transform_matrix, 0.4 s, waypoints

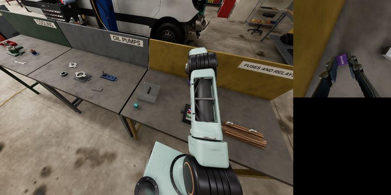R 734 54 45, 19 -25 -95, -79 -61 0, 27. Base. Camera -13 164 677, 53 23 -81, 40 -92 0
matrix: 0.583 -0.790 0.192 0.734 -0.748 -0.614 -0.253 0.054 0.318 0.004 -0.948 0.045; gripper: 0.027
base: 0.000 0.000 0.000

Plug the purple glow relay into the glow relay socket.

matrix: 0.589 -0.784 0.194 0.733 -0.743 -0.621 -0.251 0.053 0.318 0.004 -0.948 0.059; gripper: 0.018
